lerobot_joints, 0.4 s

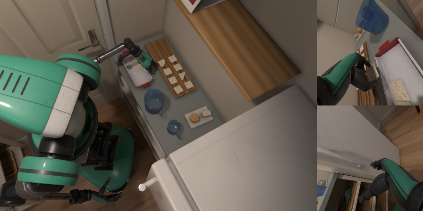R joints -51 16 -1 89 -1 37 113, 186 -235 767, 68 73 -11, 66 -67 -36, 96, tips 15 -12 123, 21 106 124, 4 106 125, -13 107 122, -28 104 102. L joints -26 21 49 111 67 -75 -84, 291 508 909, 25 28 -93, -73 68 0, 30, tips 16 -15 124, 15 -77 125, 6 -44 71, -10 -41 63, -21 -40 57. Torso joints 365. Base. Camera 348 -225 2089, 3 37 -93, 99 9 7
{"right_j1.pos": -51.2, "right_j2.pos": 15.6, "right_j3.pos": -0.9, "right_j4.pos": 88.7, "right_j5.pos": -0.9, "right_j6.pos": 37.4, "right_j7.pos": 112.8, "right_grip.pos": 100, "right_thumb_x.pos": 15.0, "right_thumb_y.pos": -12.1, "right_thumb_z.pos": 123.1, "right_index_x.pos": 21.1, "right_index_y.pos": 105.7, "right_index_z.pos": 124.2, "right_middle_x.pos": 4.0, "right_middle_y.pos": 106.3, "right_middle_z.pos": 125.3, "right_ring_x.pos": -12.5, "right_ring_y.pos": 106.7, "right_ring_z.pos": 121.6, "right_little_x.pos": -28.1, "right_little_y.pos": 104.4, "right_little_z.pos": 102.2, "left_j1.pos": -26.3, "left_j2.pos": 20.7, "left_j3.pos": 48.7, "left_j4.pos": 111.0, "left_j5.pos": 66.6, "left_j6.pos": -75.1, "left_j7.pos": -83.7, "left_grip.pos": 31, "left_thumb_x.pos": 15.5, "left_thumb_y.pos": -15.2, "left_thumb_z.pos": 123.9, "left_index_x.pos": 14.9, "left_index_y.pos": -76.7, "left_index_z.pos": 125.2, "left_middle_x.pos": 6.2, "left_middle_y.pos": -43.8, "left_middle_z.pos": 71.1, "left_ring_x.pos": -9.6, "left_ring_y.pos": -41.0, "left_ring_z.pos": 63.0, "left_little_x.pos": -20.9, "left_little_y.pos": -39.6, "left_little_z.pos": 57.2, "t1.pos": 364.8, "forward.pos": 0.0, "left.pos": 0.0, "turn_left.pos": 0.0}

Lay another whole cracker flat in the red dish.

{"right_j1.pos": -51.1, "right_j2.pos": 15.6, "right_j3.pos": -0.9, "right_j4.pos": 88.5, "right_j5.pos": -0.9, "right_j6.pos": 37.4, "right_j7.pos": 112.8, "right_grip.pos": 100, "right_thumb_x.pos": 14.9, "right_thumb_y.pos": -12.0, "right_thumb_z.pos": 123.1, "right_index_x.pos": 21.1, "right_index_y.pos": 105.6, "right_index_z.pos": 124.3, "right_middle_x.pos": 3.9, "right_middle_y.pos": 106.3, "right_middle_z.pos": 125.3, "right_ring_x.pos": -12.6, "right_ring_y.pos": 106.7, "right_ring_z.pos": 121.6, "right_little_x.pos": -28.2, "right_little_y.pos": 104.3, "right_little_z.pos": 102.2, "left_j1.pos": -29.1, "left_j2.pos": 19.5, "left_j3.pos": 46.1, "left_j4.pos": 108.6, "left_j5.pos": 72.3, "left_j6.pos": -77.9, "left_j7.pos": -97.8, "left_grip.pos": 16, "left_thumb_x.pos": 15.8, "left_thumb_y.pos": -18.6, "left_thumb_z.pos": 123.5, "left_index_x.pos": 15.2, "left_index_y.pos": -73.4, "left_index_z.pos": 124.8, "left_middle_x.pos": 6.2, "left_middle_y.pos": -43.8, "left_middle_z.pos": 71.4, "left_ring_x.pos": -9.7, "left_ring_y.pos": -41.1, "left_ring_z.pos": 62.7, "left_little_x.pos": -20.7, "left_little_y.pos": -39.6, "left_little_z.pos": 57.1, "t1.pos": 365.2, "forward.pos": 0.0, "left.pos": -0.1, "turn_left.pos": 0.0}
